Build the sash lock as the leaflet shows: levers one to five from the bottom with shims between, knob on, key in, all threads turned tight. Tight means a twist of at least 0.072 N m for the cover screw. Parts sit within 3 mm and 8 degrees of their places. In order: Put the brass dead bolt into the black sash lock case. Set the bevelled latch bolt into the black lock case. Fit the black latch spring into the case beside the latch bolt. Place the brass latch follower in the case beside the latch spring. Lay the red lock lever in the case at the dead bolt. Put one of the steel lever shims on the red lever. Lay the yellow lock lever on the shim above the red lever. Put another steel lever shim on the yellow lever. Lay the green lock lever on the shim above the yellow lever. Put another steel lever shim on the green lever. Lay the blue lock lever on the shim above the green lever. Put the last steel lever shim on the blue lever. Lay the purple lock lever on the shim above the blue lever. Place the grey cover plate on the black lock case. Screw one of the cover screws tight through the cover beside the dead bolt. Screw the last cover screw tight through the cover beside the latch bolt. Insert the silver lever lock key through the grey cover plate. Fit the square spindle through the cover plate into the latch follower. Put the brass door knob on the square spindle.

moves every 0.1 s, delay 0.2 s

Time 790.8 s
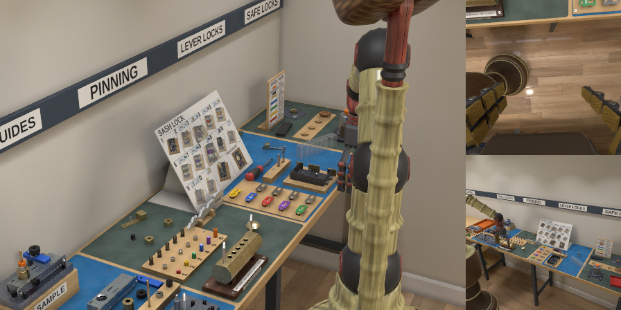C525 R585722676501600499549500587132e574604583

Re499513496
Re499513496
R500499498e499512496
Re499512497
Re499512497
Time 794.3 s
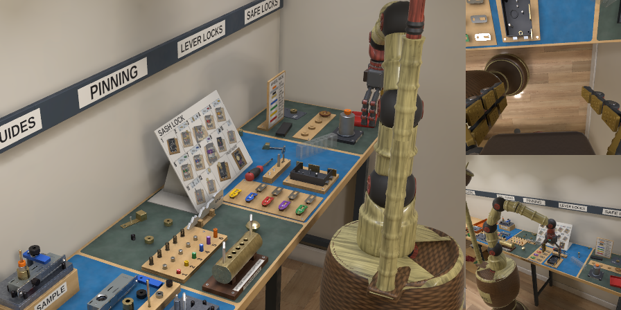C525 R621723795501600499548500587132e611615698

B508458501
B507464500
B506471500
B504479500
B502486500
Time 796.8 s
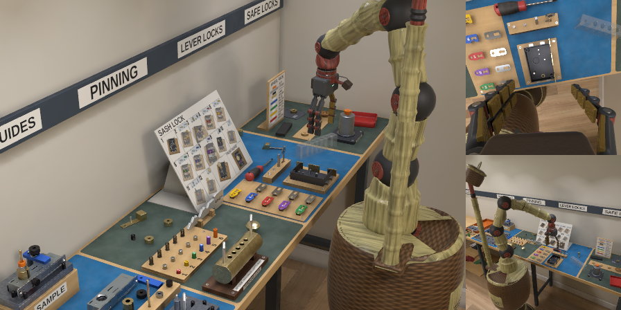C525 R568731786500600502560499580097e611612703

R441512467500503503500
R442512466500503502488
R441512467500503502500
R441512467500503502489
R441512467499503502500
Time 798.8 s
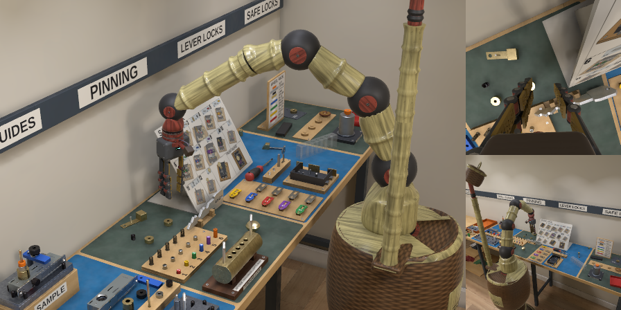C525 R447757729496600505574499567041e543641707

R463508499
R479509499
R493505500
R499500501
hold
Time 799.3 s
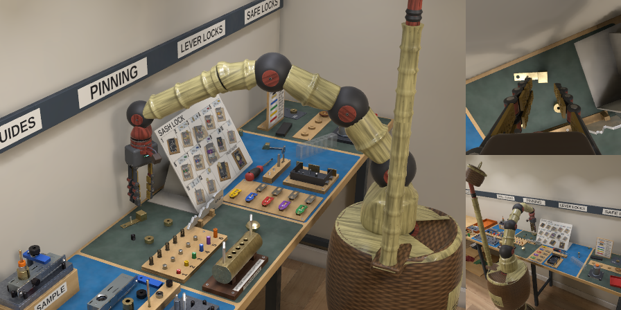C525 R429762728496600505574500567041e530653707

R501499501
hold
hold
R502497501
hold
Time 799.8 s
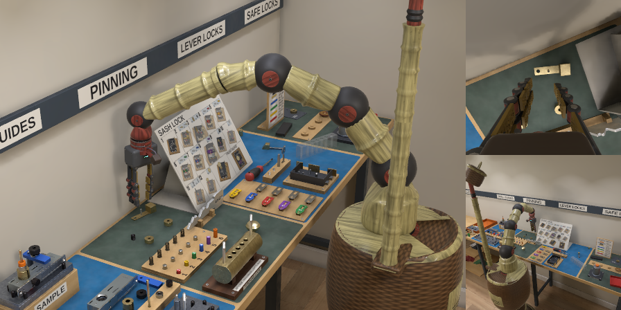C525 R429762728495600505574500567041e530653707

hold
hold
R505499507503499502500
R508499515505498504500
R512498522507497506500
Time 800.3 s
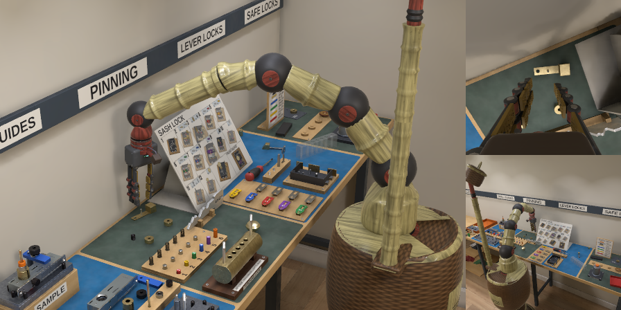C525 R430762729494600506574500568041e531652707

R513498525508497507500
R511500521507497507500
R507499515505498505500
R504499508
hold
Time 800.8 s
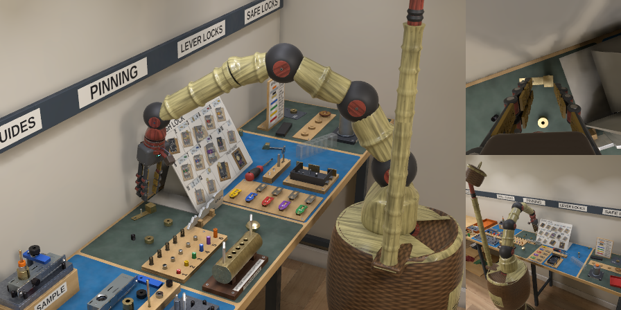C525 R435762740483597517570500571041e538646708

hold
hold
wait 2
R502498500
R502497500
hold
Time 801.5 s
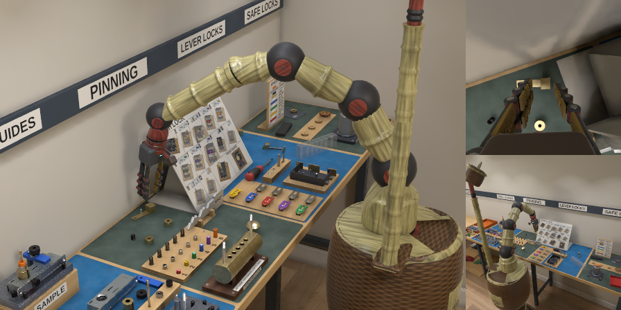C525 R435762740483597518570499571041e538646708

hold
hold
R502510502
R503521504500500501500
R503530505
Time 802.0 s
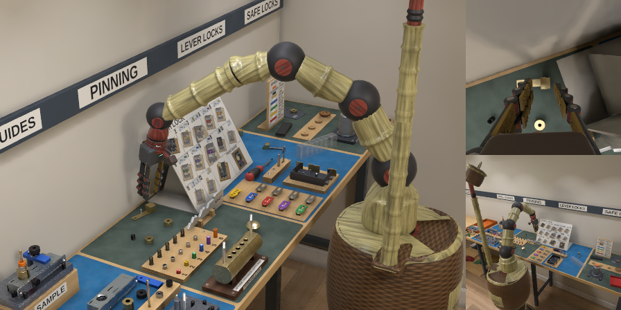C525 R435765740483597518570499571041e538646708

R502527504
R502522501
R502515500
R501506500
hold
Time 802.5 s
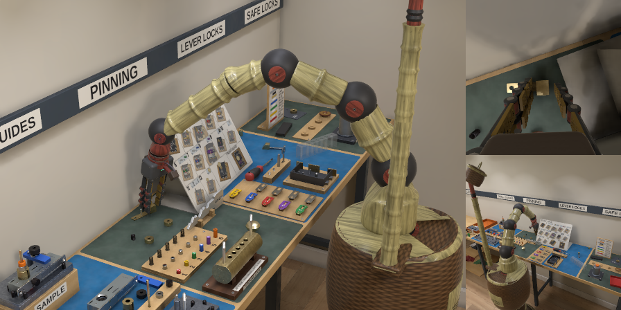C525 R436777741483597517570500571041e535652710

hold
R502498500500500500474
hold
hold
hold
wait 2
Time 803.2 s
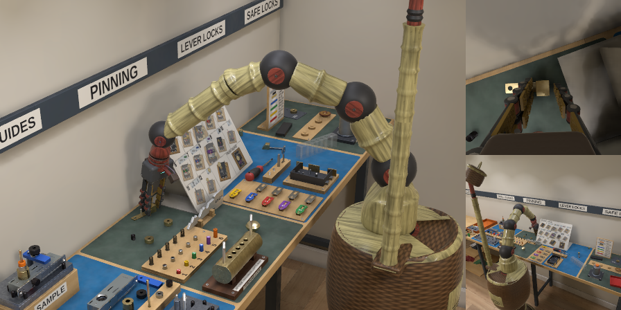C525 R436778741483597518570500571034e534652710

hold
hold
hold
hold
hold
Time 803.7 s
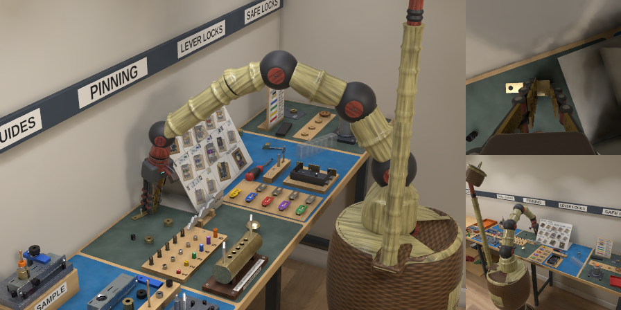C525 R436778741483597518570500571023e534652710

hold
R503487499
R506476496
R515464487
R528462478
R539461476500499500500
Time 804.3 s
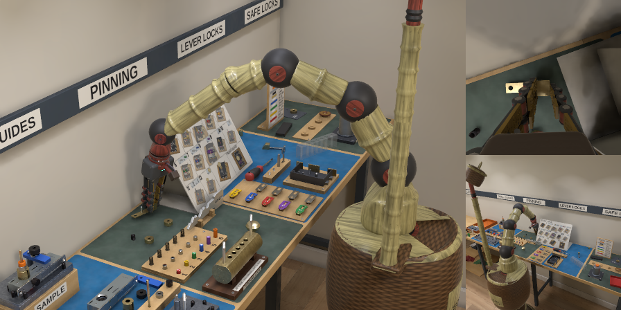C525 R437772740483597518570500571023e539647708

R547463480
R555472494499498499500
R560481509499497499500
R562491522499497499500
R561496528500497499500
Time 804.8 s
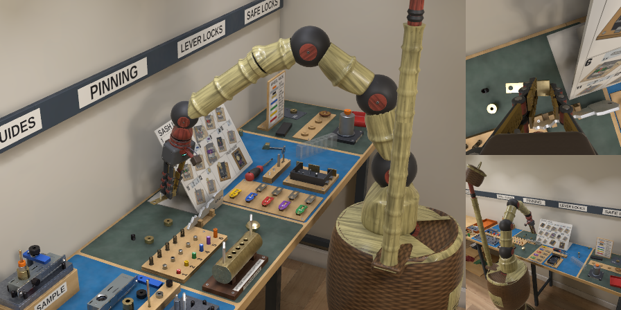C525 R462755733481597517568500573023e561629703

R560500531500497499500
R560502533500496499500
R559502534500496499500
R559501534501496499500
R559501533501497499500
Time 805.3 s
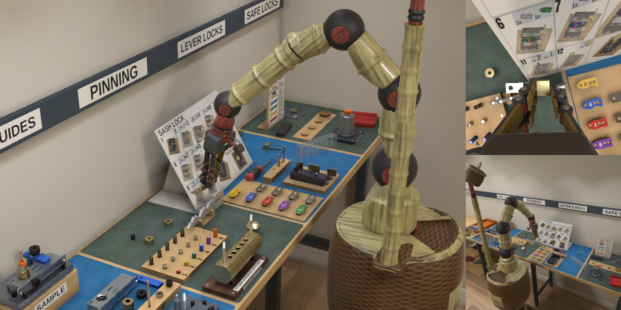C525 R489755746480597515563501577023e581621706

R559502533501497499500
R558502533500496499500
R559502534500496499500
R559501534501497500500
R559502533501497499500
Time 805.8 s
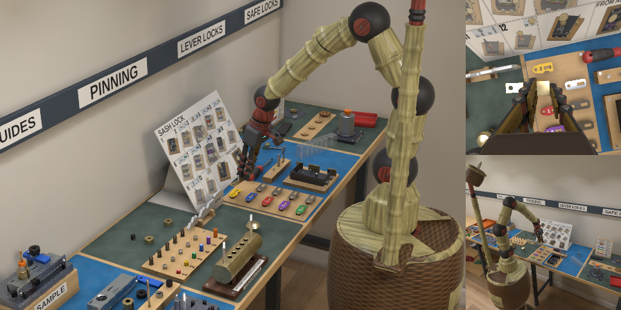C525 R521756764479597513557501582023e596618707

R559502533501496499500
R559502534501496499500
R559502533501497499500
R559502533501497499500
R559502533501497498500
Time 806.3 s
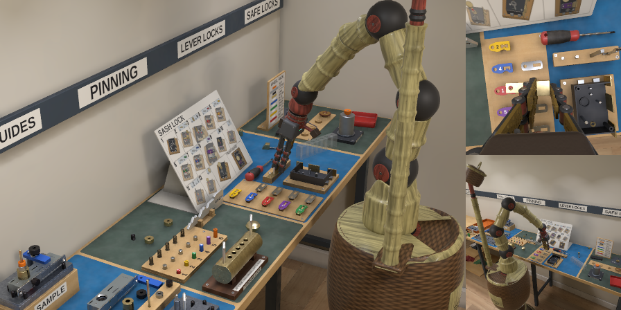C525 R551758781478597512551501586023e606618708

R559503532500497498500
R555504529
R549505525501499499500
R536507517
R522509509
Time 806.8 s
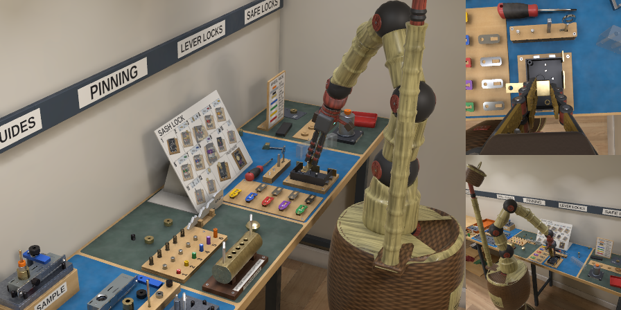C525 R578760796477597511547501588023e611620715

R509506503
hold
R501498500
hold
R500499499
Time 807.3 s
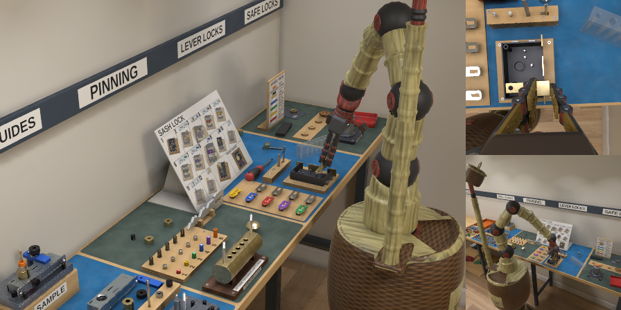C525 R584763798478597512547500588023e611621718

R497500500499500500500
R494502500
R495503501
R498504499
R500506498
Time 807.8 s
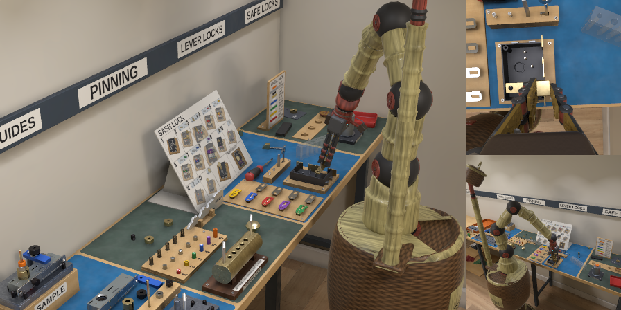C525 R582765799479597511547501588023e610622720

R501509498
R501513499
R500512499
R501511500
R501509499
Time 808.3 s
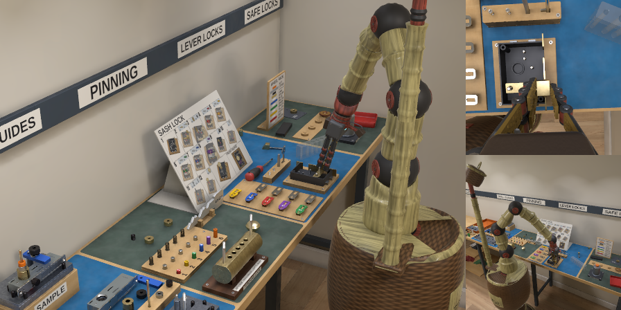C525 R582770799479597511548501588023e610624724

R501505499
hold
hold
R501500499500500500510
R501500499500500500507
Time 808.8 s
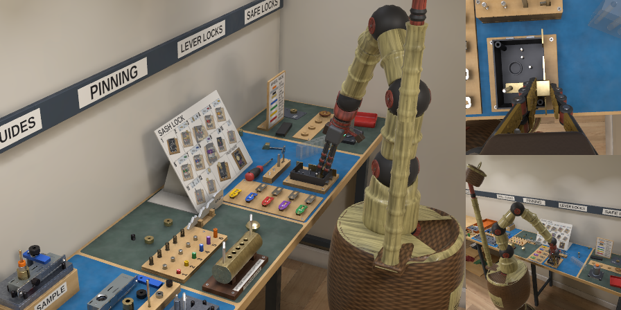C525 R582773799478597511548501588023e609625726

hold
hold
hold
hold
R500492499
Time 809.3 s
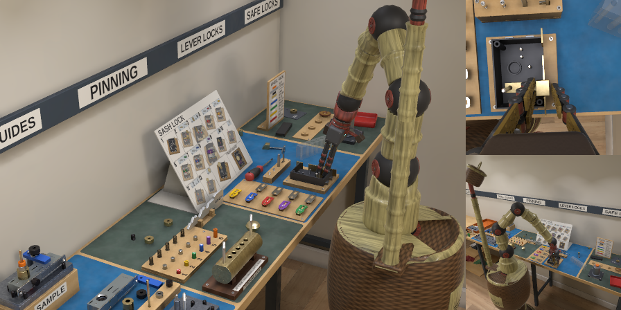C525 R582773799479597511548501588030e609625726

R500480499
R500472499
R501472498
R499474500
R496474504499501500500
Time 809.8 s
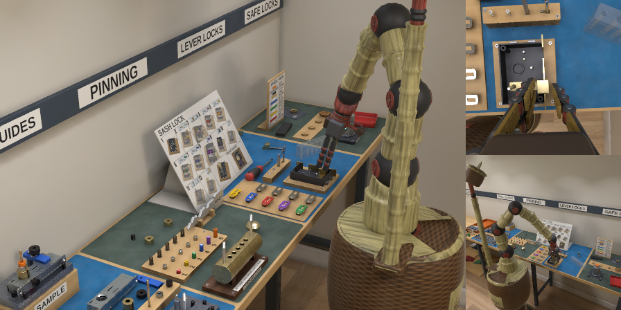C525 R582765799478597511548501588030e610622720

R489473514499506499500
R480474527499512498500
R472481539498518497503
R466490547497523497500
R464497550496527497505
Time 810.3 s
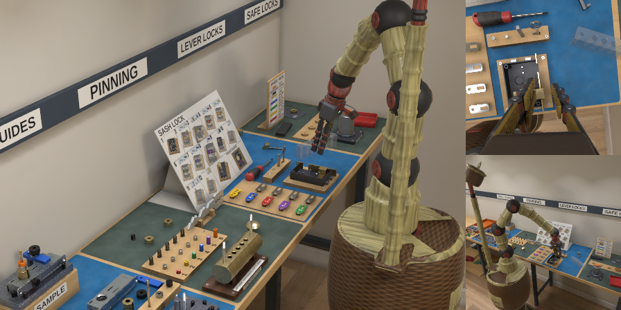C525 R575753809483598512560501580030e608620722

R463499550496528497500
R464499550497528497507
R464499549497528498500
R464498550496528499500
R463499550496527499500
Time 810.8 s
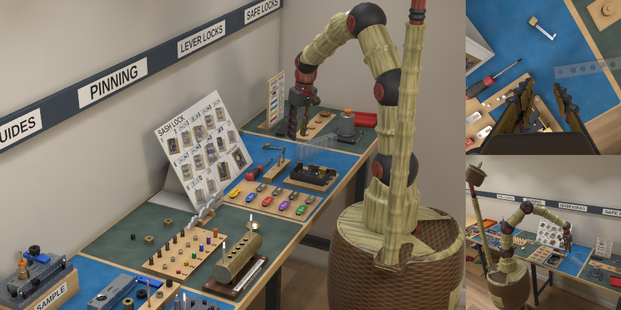C525 R554753838496599509592500538037e594629745

R463502549496527499504
R464507546496528500500
R471515539496526501500
R480527527497522501500
R489532514498516501500
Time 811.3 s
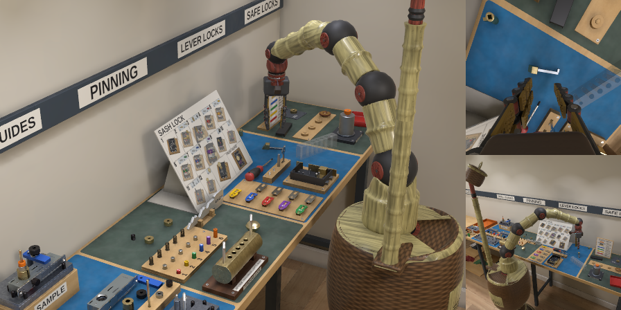C525 R538756861500600502600500496041e580650769

R495527505500510501500
R499516501
R501506498501501501500
hold
hold
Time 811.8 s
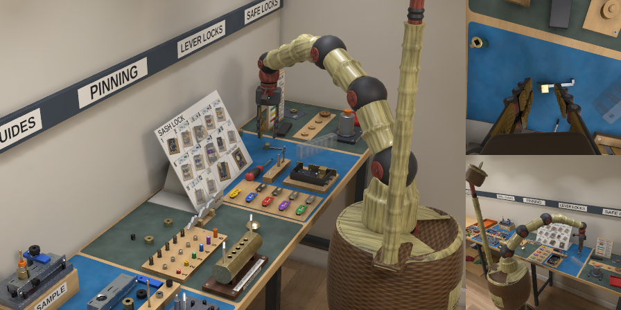C525 R535768865500600500598500479041e577660775

hold
hold
hold
R500498497
R499498497
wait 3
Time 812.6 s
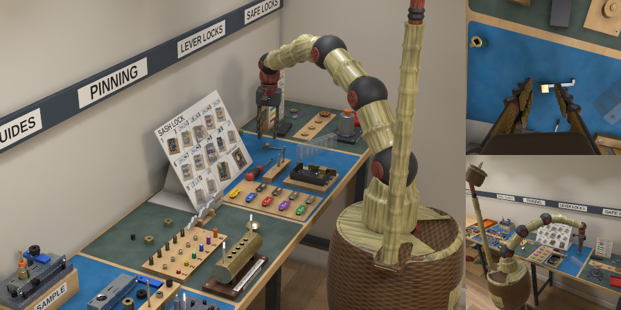C525 R534769865500600500598500479041e577660775

R500506500500499500500
R500514502500497500500
R500520502
R500519501501498500500
R500514499
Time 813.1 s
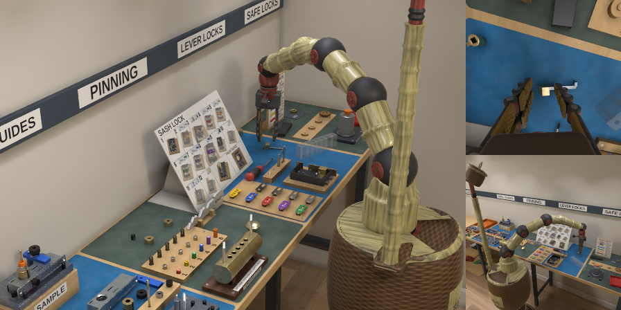C525 R534775866500600499598500482041e576663777

R500509497
R500504498
hold
hold
R501499499
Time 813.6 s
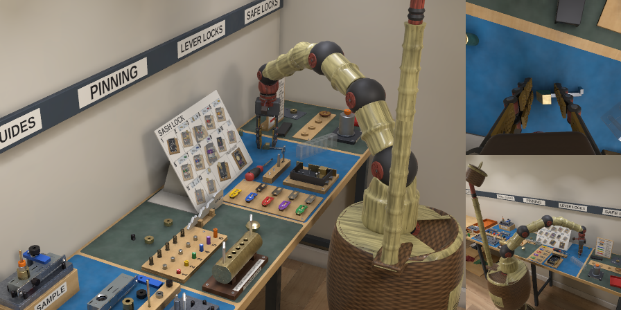C525 R534779866500600500599500483041e575666778

R501499499500500500478
hold
hold
hold
R500499498
hold
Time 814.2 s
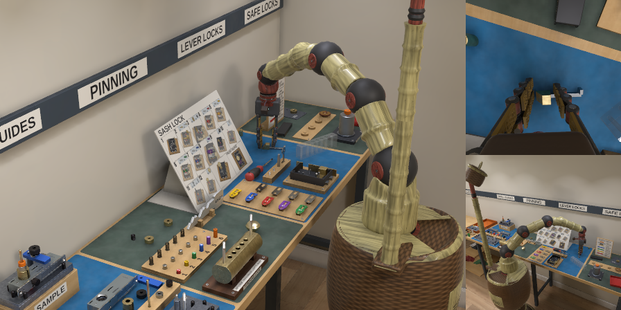C525 R534779866500600500599500483028e575666778

hold
hold
hold
R500499498500500500490
hold
